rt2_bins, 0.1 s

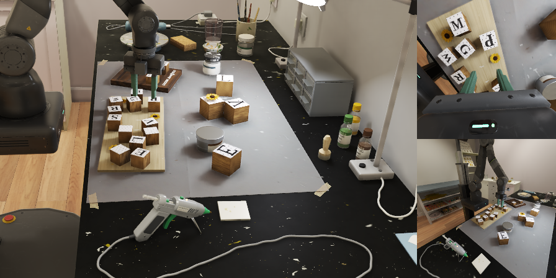R 423 -2 98, 0 1 -100, 95 -31 0, 46. Base. Camera 371 -1443 764, 15 86 -49, 99 -15 5

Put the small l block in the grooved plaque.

0 125 106 128 128 128 129 148 128 128 128
